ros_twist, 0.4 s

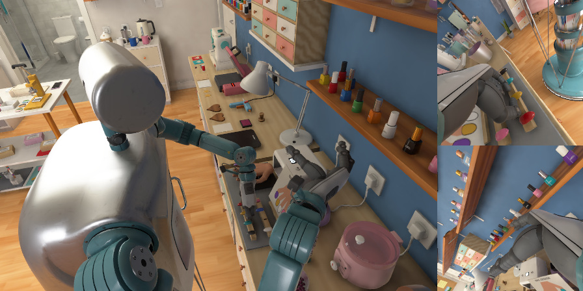R 471 -46 482, 10 98 14, 99 -9 -9, 96, tips 15 -12 123, 21 106 124, 4 106 125. L 357 183 37, -6 9 -99, -1 100 9, 10, tips 17 -29 107, 17 -65 108, 6 -44 73. Base. Camera 203 -489 863, 9 80 -59, 98 -18 -9

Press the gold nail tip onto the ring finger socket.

right_twist: {linear: {x: 0.000, y: 0.000, z: 0.000}, angular: {x: 0.00, y: 0.00, z: 0.00}}
right_gripper: {position: 0.096}
right_thumb: {thumb_x: 0.000, thumb_y: 0.000, thumb_z: 0.000}
right_index: {index_x: 0.000, index_y: 0.000, index_z: 0.000}
right_middle: {middle_x: 0.000, middle_y: 0.000, middle_z: 0.000}
left_twist: {linear: {x: 0.001, y: 0.000, z: 0.009}, angular: {x: -0.19, y: -0.13, z: -0.02}}
left_gripper: {position: 0.010}
left_thumb: {thumb_x: 0.000, thumb_y: 0.000, thumb_z: 0.000}
left_index: {index_x: 0.000, index_y: 0.000, index_z: 0.000}
left_middle: {middle_x: 0.000, middle_y: 0.000, middle_z: 0.000}
cmd_vel: {linear: {x: 0.000, y: 0.000}, angular: {z: 0.000}}
